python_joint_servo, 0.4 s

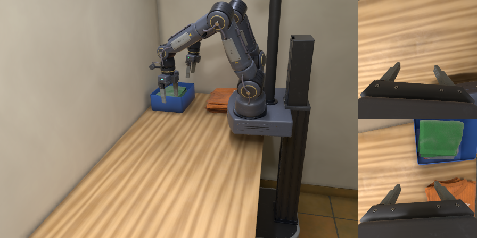R joints -71 53 -91 115 -135 -55 148, 421 -195 267, 18 -1 -98, -11 -99 -1, 91. L joints -6 22 2 103 -24 60 0, 439 204 267, 0 0 -100, -34 -94 0, 90. Torso joints 575. Base. Camera 32 1595 809, 23 -88 -41, -97 -23 -5
right.servo_j([-1.231, 0.920, -1.592, 2.010, -2.363, -0.960, 2.587])
right.gripper.move(0.091)
left.servo_j([-0.102, 0.376, 0.029, 1.801, -0.414, 1.051, 0.008])
left.gripper.move(0.090)
torso.move(0.575)
base.move(0.000, 0.000, 0.000)

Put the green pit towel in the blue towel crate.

finish()
